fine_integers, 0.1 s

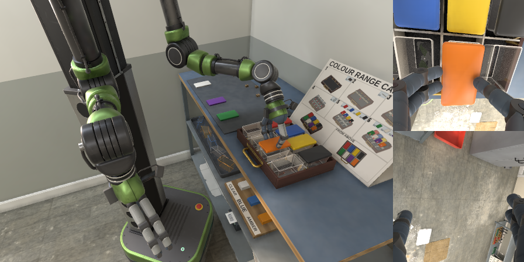R 295 -427 173, 46 -31 -83, 69 -47 56, 126, tips 0 -75 146, 12 74 147, -12 74 147. L 522 39 103, 7 -9 -99, 60 -79 12, 42, tips 0 29 145, 12 -29 146, -12 -29 146. Base. Camera 513 -628 643, -31 73 -60, 94 33 -9
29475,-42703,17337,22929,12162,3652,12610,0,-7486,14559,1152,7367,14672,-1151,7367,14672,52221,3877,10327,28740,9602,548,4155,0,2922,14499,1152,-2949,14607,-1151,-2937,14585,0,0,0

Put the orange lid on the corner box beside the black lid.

29460,-42699,17337,22925,12161,3659,12610,0,-7483,14560,1152,7360,14675,-1151,7360,14675,53428,2554,9950,28539,9549,627,2687,0,1863,14215,1151,-2142,14471,-1151,-2125,14460,3,-2,0
